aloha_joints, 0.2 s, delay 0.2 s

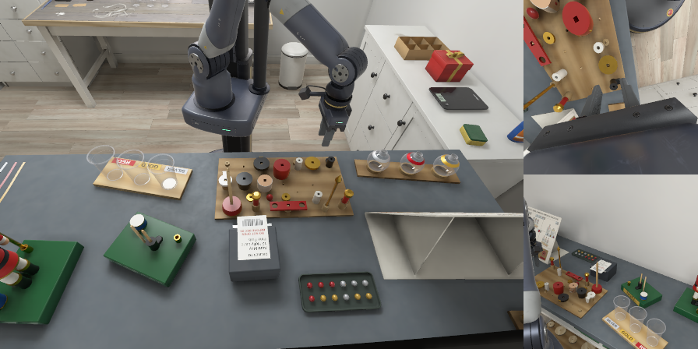R joints -66 35 79 -1 66 137, 256 437 139, 0 -1 -100, -95 -32 0, 35. Torso joints 511. Base. Camera 839 378 667, -59 -13 -79, -25 97 3
[-1.153, 0.619, 1.382, -0.009, 1.149, 2.396, 0.32, 0.511, 0.000, 0.000, 0.000]

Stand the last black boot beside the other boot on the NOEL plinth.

[-1.202, 0.769, 1.290, -0.003, 1.085, 2.409, 0.32, 0.511, 0.000, 0.000, 0.000]
